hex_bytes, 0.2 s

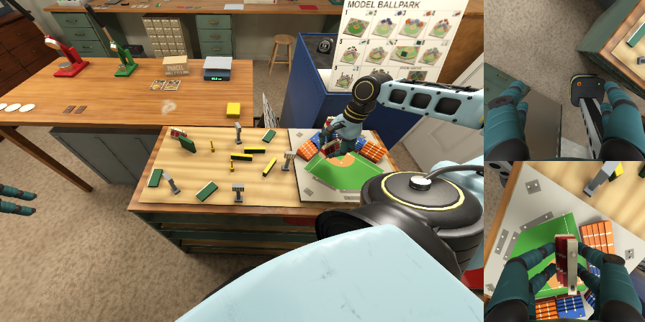R 305 468 405, -10 99 -6, -48 1 88, 22, tips 18 -19 130, 19 20 131, -19 20 131, -19 -18 131. L -480 332 113, 0 100 0, 85 0 53, 112, tips 19 66 131, 19 -66 131, -19 -66 131, -19 66 131. Base. Head -32 53. Camera 580, 0 80 61, 100 0 0

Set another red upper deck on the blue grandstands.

60288F7D9793803C61EFD800800800800800800800800800800800800800800800800800800000800800800800800800800800800800800800800800800800800
